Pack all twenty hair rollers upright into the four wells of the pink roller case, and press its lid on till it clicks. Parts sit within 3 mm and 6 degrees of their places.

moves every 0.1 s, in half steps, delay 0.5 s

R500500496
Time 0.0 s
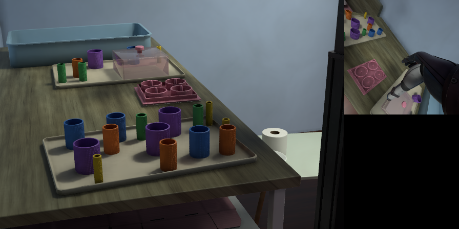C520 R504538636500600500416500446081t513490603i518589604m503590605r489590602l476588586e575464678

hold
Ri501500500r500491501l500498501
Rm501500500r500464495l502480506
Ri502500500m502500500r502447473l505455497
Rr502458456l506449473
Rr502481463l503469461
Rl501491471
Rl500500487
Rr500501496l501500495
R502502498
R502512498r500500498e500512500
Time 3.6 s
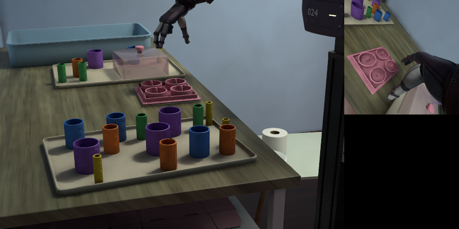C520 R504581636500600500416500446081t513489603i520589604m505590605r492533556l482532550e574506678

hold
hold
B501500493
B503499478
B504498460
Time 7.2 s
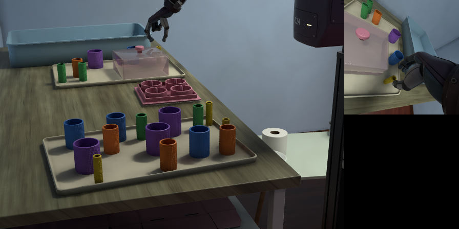C520 R490592711500600500402500521034t513516604i520563605m505563605r492534556l482533550e573526688

hold
hold
hold
R500498496
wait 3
R505512496t500506500i500495500m500495500
R506526495
R505534496i500495500m500495500
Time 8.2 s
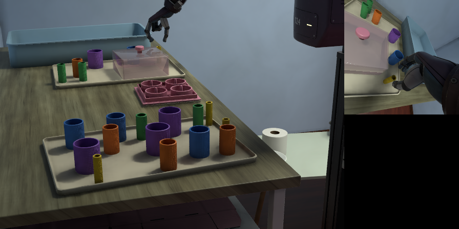C520 R490592711500600500402500521035t513516604i520563605m505563605r492534556l482533550e573526689

R503534497t500504500i500495500m500495500
R501524497t500504500i500495500m500495500
R498510496t500504500i500495500m500495500
Rt500504500i500495500m500495500
R501500497t500504500i500495500m500495500
Rt500504500i500495500m500495500
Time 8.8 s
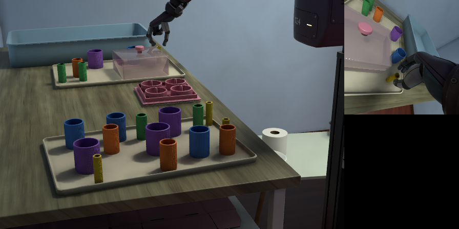C520 R491596710500600500402500521025t513521604i520558605m505558605r492534556l482533550e573526688

Rt499500500m500499500
Rt500505499i500498499m500498499l500500499
Rt501510497i499497498m500497498r500500498l500500498
R500496496t501514495i499496498m500495497l501500498
R500474496t501512496i499495498r500500497l501500498
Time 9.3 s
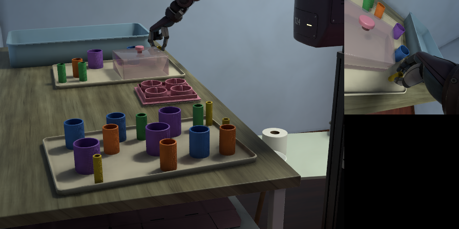C520 R491600710500600500402500521013t513526605i520551606m505551605r492534556l482533550e571527688

R501446497i499493498m500493497l501500498
R500412496r500500498
R498392486500498500500r500500498l500500498e530486504
R494408448500488500500
R488438406500476500500r500500498l500500498
